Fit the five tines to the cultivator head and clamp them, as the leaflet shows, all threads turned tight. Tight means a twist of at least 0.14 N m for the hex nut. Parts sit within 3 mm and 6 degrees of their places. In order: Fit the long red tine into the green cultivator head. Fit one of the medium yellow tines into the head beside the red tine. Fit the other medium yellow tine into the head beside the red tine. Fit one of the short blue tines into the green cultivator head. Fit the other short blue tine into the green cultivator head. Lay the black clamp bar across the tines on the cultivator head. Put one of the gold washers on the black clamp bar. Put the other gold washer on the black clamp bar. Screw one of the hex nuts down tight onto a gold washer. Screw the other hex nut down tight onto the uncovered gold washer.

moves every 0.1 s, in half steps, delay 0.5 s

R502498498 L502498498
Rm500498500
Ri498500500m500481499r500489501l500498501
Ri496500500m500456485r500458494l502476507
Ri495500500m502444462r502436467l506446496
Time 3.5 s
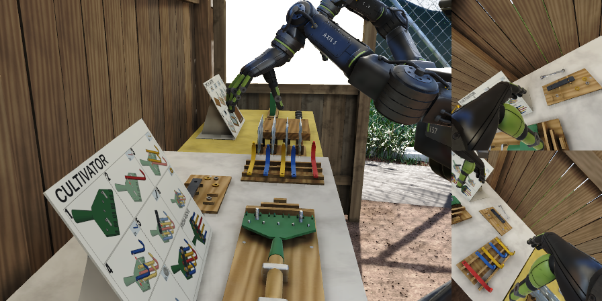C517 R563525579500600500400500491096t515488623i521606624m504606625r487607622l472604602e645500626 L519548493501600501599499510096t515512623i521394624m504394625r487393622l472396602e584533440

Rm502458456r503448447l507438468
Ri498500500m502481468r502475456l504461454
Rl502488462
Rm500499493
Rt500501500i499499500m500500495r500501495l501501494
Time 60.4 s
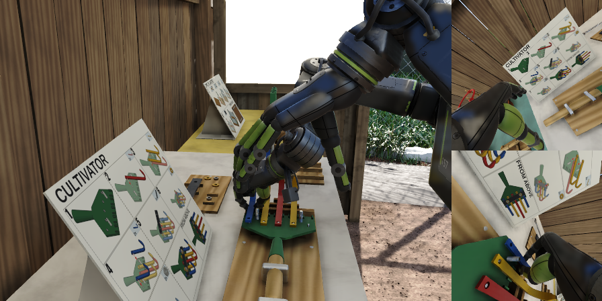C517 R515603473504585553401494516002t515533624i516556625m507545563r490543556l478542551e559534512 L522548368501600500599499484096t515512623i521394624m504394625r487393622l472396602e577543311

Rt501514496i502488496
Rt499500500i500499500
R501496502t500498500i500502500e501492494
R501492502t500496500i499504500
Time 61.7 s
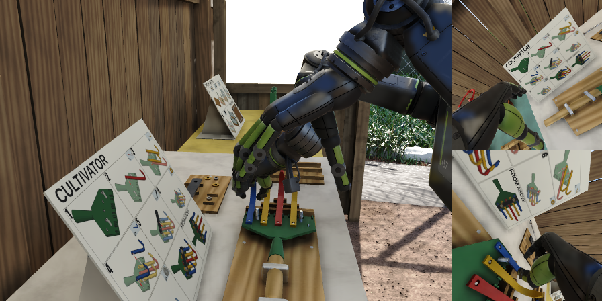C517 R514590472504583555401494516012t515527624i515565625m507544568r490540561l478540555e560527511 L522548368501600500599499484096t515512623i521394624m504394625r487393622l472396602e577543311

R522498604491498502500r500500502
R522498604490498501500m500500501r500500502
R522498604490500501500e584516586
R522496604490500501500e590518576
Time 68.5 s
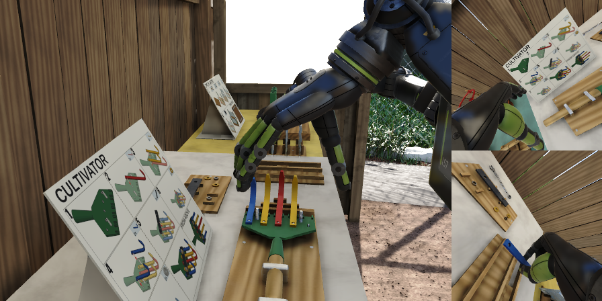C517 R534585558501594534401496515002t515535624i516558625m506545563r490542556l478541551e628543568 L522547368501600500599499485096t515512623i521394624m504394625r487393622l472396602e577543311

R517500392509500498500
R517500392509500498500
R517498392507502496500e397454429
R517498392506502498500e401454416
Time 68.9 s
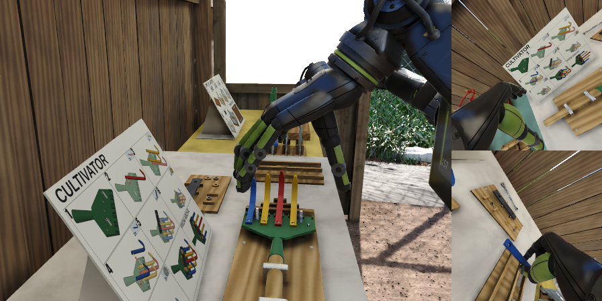C517 R537579536502592538401496514002t515535624i516558625m506545563r490542556l478542551e618535565 L522547368501600500599499485096t515512623i521394624m504394625r487393622l472396602e577543311

R518498394507500499500e410448401
R518498394507500499500e426432382
R518502394504500499500e444418364
R518516399503500497500e453444368
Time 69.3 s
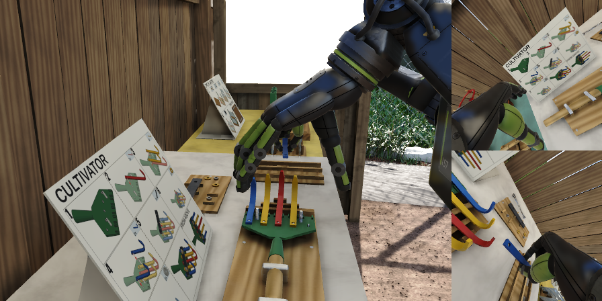C517 R541579510503589545401496515002t515535624i516558625m506545563r490542556l478542551e593523552 L522548368501600500599499485096t515512623i521394624m504394625r487393622l472396602e577543311

R515534409e450488383
R512556433500500500500t504526489i504477490r500501499e450522409
R509568461e456538435
R504560483
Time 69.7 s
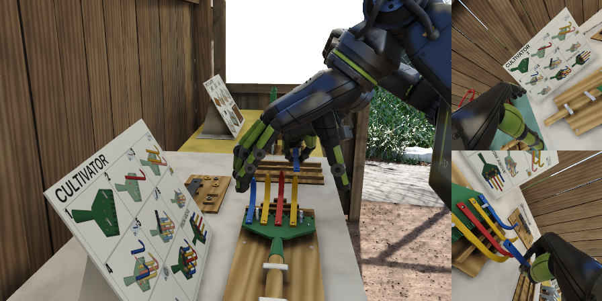C517 R544579490503587549401495515002t515535624i516558625m506545563r490542556l478542551e579514535 L522548368501600500599499485096t515512623i521394624m504394625r487393622l472396602e577543311

R503544495
R503522500500500500500
Rt505524490i502475488
hold
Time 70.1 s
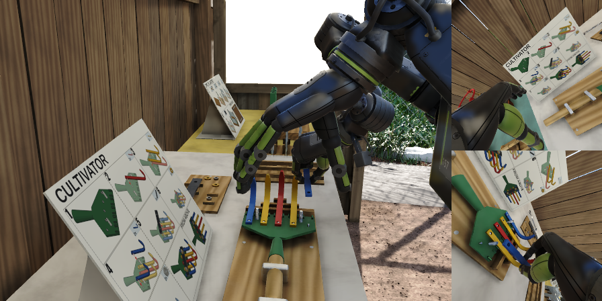C517 R547589469504586551401496515001t515535624i517558625m506545563r490542556l478542551e566511507 L522548367501600500599499485096t515512623i521394624m504394625r487393622l472396602e577543311

R503498503
R503500503500502500500
R504506499503510503500i505476489
R505512496507516505500
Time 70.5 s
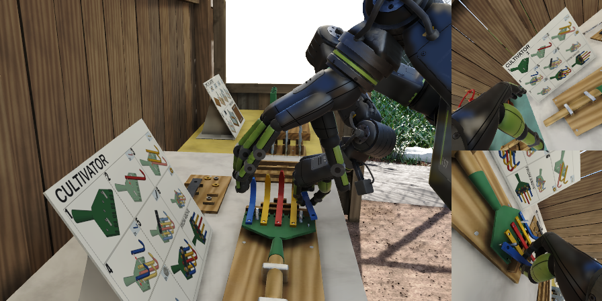C517 R547597468504586551401496515001t514536624i519559626m506545563r490543556l478542551e563515504 L522548368501600500599499484096t515512623i521394624m504394625r487393622l472396602e577543311

R502514499505512503500
R498512504
R501510507
R504508505
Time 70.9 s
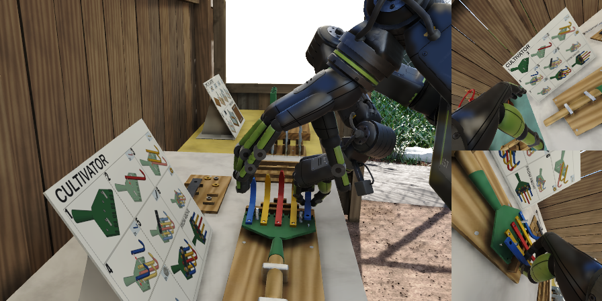C517 R547598468505586551402496517001t516536624i516558625m506545563r490543556l478542551e562516503 L522548368501600500599499485096t515512623i521394624m504394625r487393622l472396602e577543311

R503506500503500500500
R502506496506500501500
R502504499504500499500
R501502502504500499500
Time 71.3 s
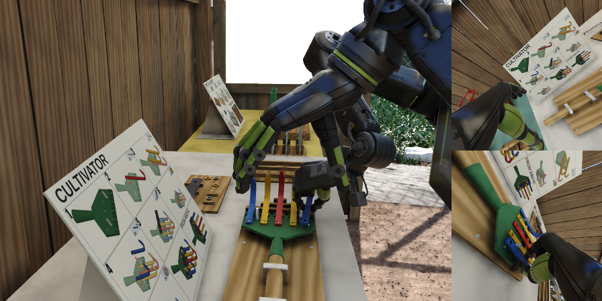C517 R547601467507584553403493523001t516536624i516558625m506545563r490543556l478542551e561518499 L522548367501600500599499485096t515512623i521394624m504394625r487393622l472396602e577543311

hold
hold
hold
hold
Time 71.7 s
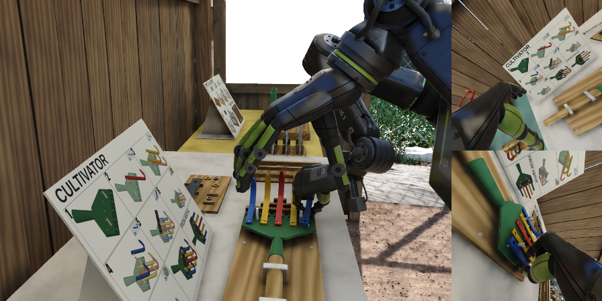C517 R547603467507583555403493523001t516536624i516558625m506545563r490543556l478542551e560520497 L522548368501600500599499484096t515512623i521394624m504394625r487393622l472396602e577543311

hold
R504500505
hold
hold
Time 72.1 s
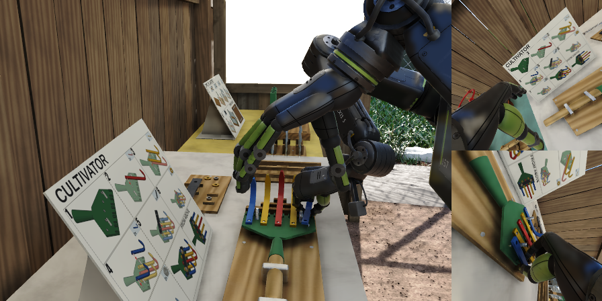C517 R547603468507582556403493523001t516536624i516558625m506545563r490543556l478542551e560520497 L522548368501600500599499484096t515512623i521394624m504394625r487393622l472396602e577543311

hold
R503492500504496499500
R503484500507490496500t502524490
R502482499512484493500
R500486497514484491500
R500490497509488495500
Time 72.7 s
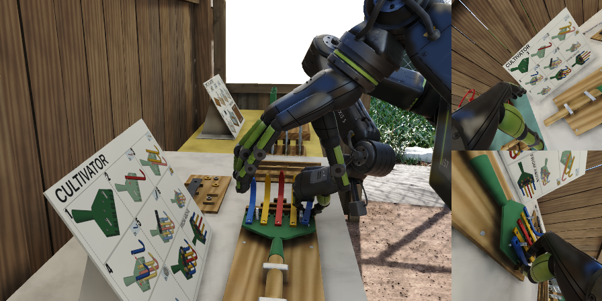C517 R547603468507582556403493523001t516536624i516558625m506545563r490543556l478542551e560520497 L522548368501600500599499485096t515512623i521394624m504394625r487393622l472396602e577543311

hold
hold
hold
R504502502497500500500
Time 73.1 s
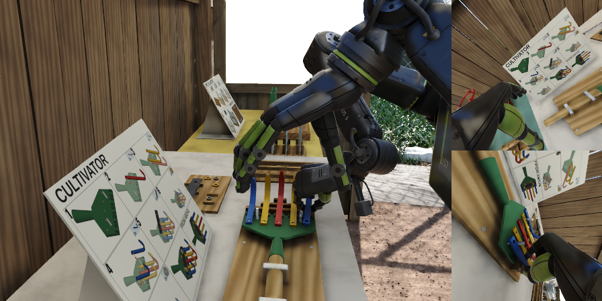C517 R547600468505577563401496513001t516536624i516558625m506545563r490543556l478542551e560518495 L522548368501600500599499484096t515512623i521394624m504394625r487393622l472396602e577543311

R504504502494498499500
R503506503493498501500
R501508504
R501510502
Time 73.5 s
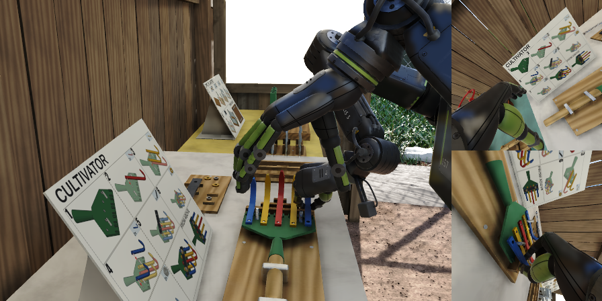C517 R547600468504576565401496511001t516536624i516558625m506545563r490543556l478542551e560517495 L522548368501600500599499485096t515512623i521394624m504394625r487393622l472396602e577543311

R502508499
R503506500503500500500
R503504503504500499500t501524490
R503502503
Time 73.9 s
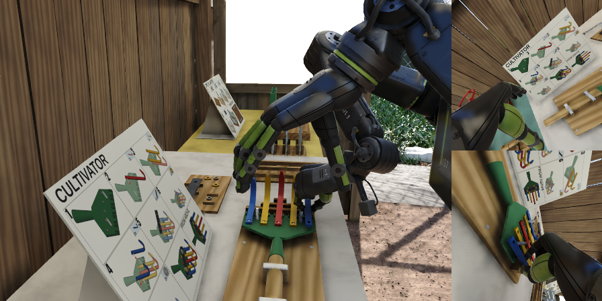C517 R547602468503579562401497510001t516536624i516558625m506545563r490543556l478542551e560518497 L522548368501600500599499484096t515512623i521394624m504394625r487393622l472396602e577543311

hold
hold
Rt501518493i504481492
R501496502t500506498i501493498
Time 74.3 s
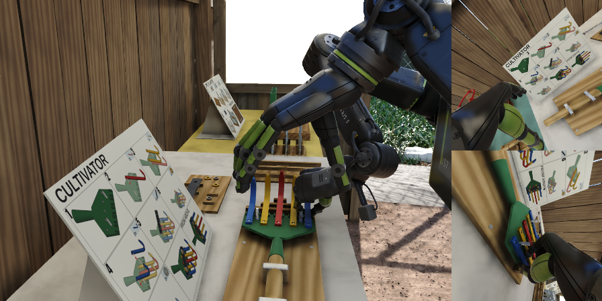C517 R547603468504578563401497510001t516536624i516558625m506545563r490543556l478542551e560520495 L522548368501600500599499484096t515512623i521394624m504394625r487393622l472396602e577543311

R501494502t500499500i500501500
R503494500t500497500i499503500e503490495
R502482499t500495500i499505500
R501466494t500495500i499505499m500499505r500498504l500500503
R499444490t499496500m500499504r500499504l500499503
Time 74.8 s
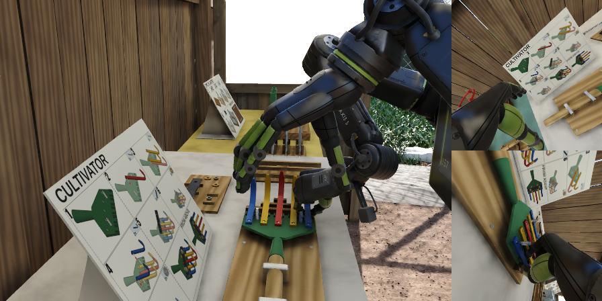C517 R547603468504577563401497510001t516536624i517559626m506545563r490543556l478542551e560520495 L522548368501600500599499485096t515512623i521394624m504394625r487393622l472396602e577543311

R495428491i499501500m500499508r500498507l501498506
R478418502497500500500m500500504
R461420519493500501500m500501504r500500504l500500503
R445440540486502502500m500500502r500500502l500500502
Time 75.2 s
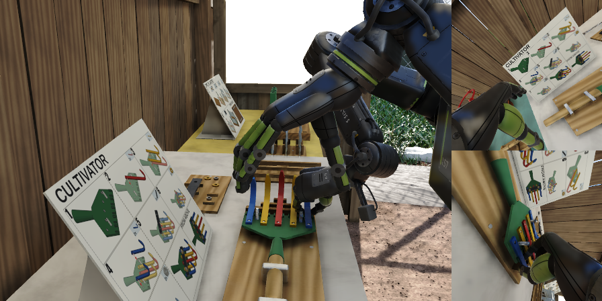C517 R547602467504577563401497510006t516532624i516562626m506545563r490543556l478542551e560518495 L522548368501600500599499484096t515512623i521394624m504394625r487393622l472396602e577543311

R431464558481502503500m500500502r500500502l500500502e532492588
R424482568478502502500m500500502r500500502l501499502e531508591
R425492570477502504500m500500502r500500502e529522591
R427496571474502503500e529530585
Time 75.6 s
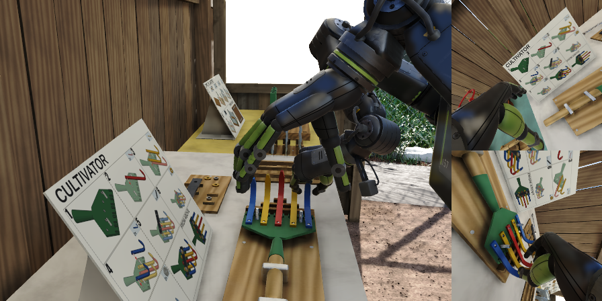C517 R543585466504579562401497510011t515529624i515565625m507544570r490540563l479539557e566508503 L522548367501600500599499484096t515512623i521394624m504394625r487393622l472396602e577543311

R428498570474502503500m500500502e530532577
R427498571473502505500e529536569
R427496571473502505500e526538559
R427496571471502503500e521536547
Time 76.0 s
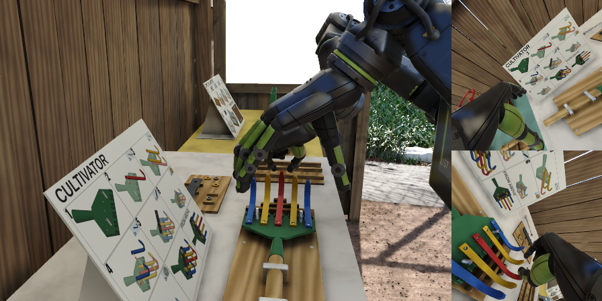C517 R530579477504585552401498512011t515529624i515565626m507544572r490541565l478539559e572508518 L522548368501600500599499484096t515512623i521394624m504394625r487393622l472396602e577543311

R427496571473502505500e518532537
R427496571475502505500
R427498569477502504500
R425502570477502504500
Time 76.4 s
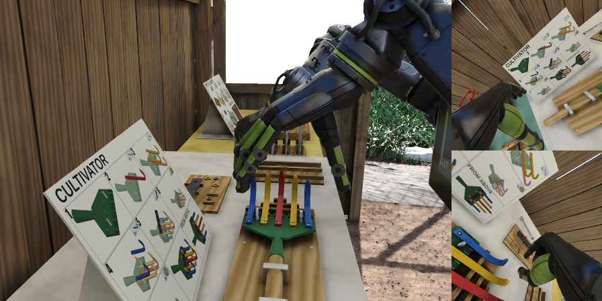C517 R512579493503595532401498514011t515529624i515565625m507544574r490541566l479539560e579517538 L522548368501600500599499484096t515512623i521394624m504394625r487393622l472396602e577543311

R428508567480502504500
R436524561487502503500
R447538546494500502500
R469546526e481526487
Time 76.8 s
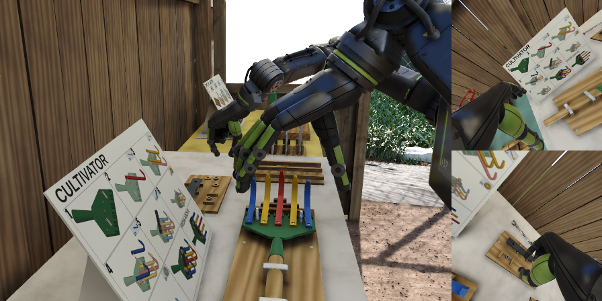C517 R495579508502599513401499516011t515529624i515565625m507544574r490541566l479539560e581524543 L522548368501600500599499484096t515512623i521394624m504394625r487393622l472396602e577543311

R488540510498500501500e489518493
R498524501e495510497
hold
hold
